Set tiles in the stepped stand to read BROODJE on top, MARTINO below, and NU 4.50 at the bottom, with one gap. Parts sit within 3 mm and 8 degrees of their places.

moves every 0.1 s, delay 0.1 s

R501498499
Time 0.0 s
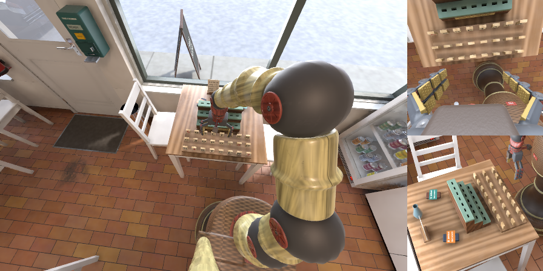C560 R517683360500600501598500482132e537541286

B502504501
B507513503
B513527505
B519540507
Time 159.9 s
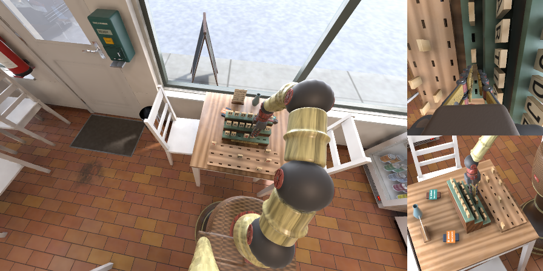C560 R589726386500600500518500598011e571577320

R500504499
R500504499
R500503499
hold
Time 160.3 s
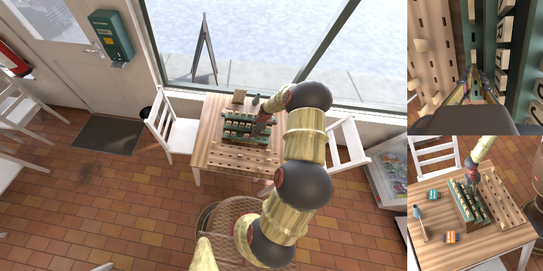C560 R589728386500600500518500598011e572579321

hold
R500499499501500500510
R500499499500500500508
hold
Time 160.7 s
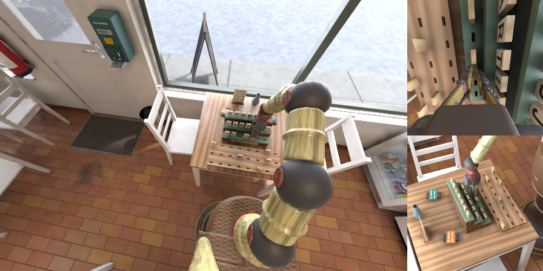C560 R589729386500600500518500598011e572579321

hold
Re503499507
hold
R501497499
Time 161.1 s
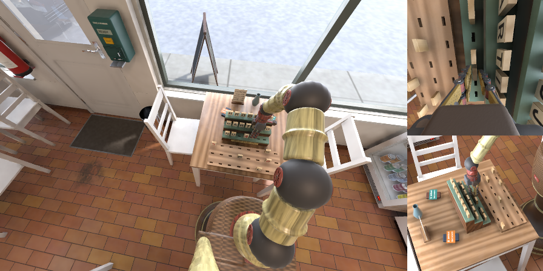C560 R589729386500600499518500598019e572579322

R501493499
R500488499
R500482499
R500476499
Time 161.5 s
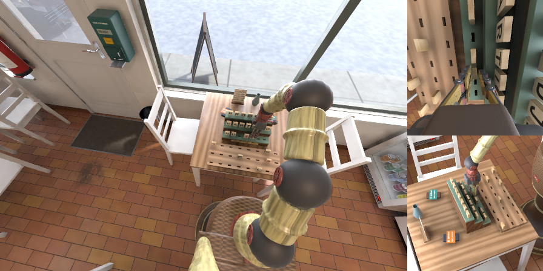C560 R589727386500600500518500598019e572577321

R498467499
R494461498500500500507
R483457497
R470459495
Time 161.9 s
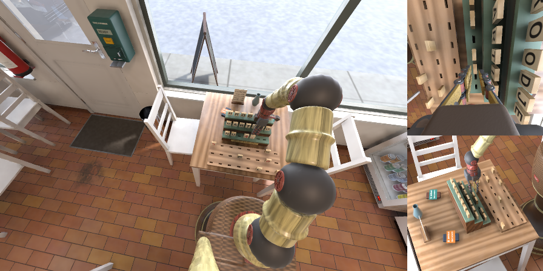C560 R588715386500600500518500598019e570569316

R457470494
R449484492
R445499491
R445507492500500501500
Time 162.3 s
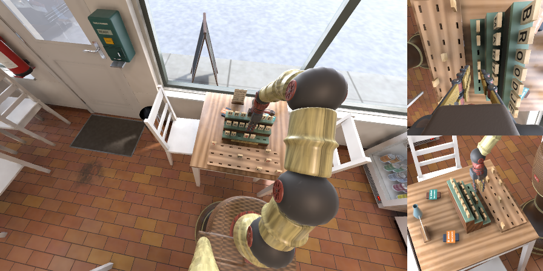C560 R572703384501600500518500598026e561560310

R447513491
R448516492
R450521491
R451525491
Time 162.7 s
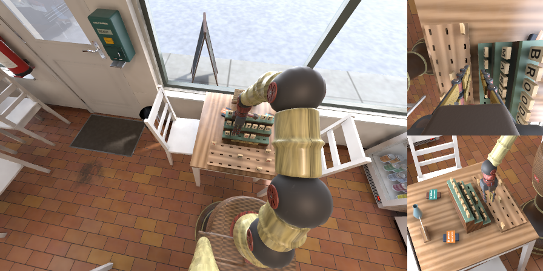C560 R550708381500600500518500598026e550561311

R452527492
R454528492
R459530492
R465529494
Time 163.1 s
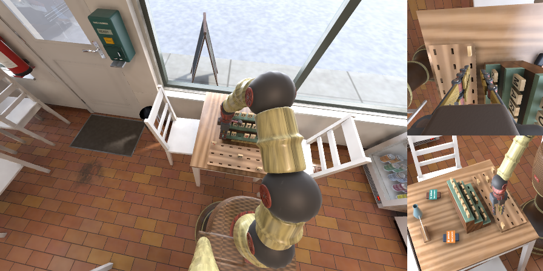C560 R530719378500600500518500598026e539567315

R477524496
R488518497
R496509498
hold
